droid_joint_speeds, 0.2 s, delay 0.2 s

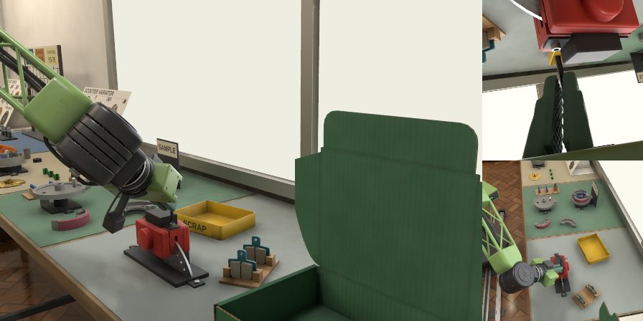R joints 17 50 73 55 74 -119, 1030 -93 126, 16 77 -61, -98 21 0, 5. Torso joints 538. Base. Camera 1286 -922 395, -15 97 -21, 99 15 -2

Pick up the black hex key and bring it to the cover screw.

[-0.02, -0.02, 0.04, -0.03, -0.09, 0.02, 1.00, 0.000, 0.000, 0.000, 0.00]
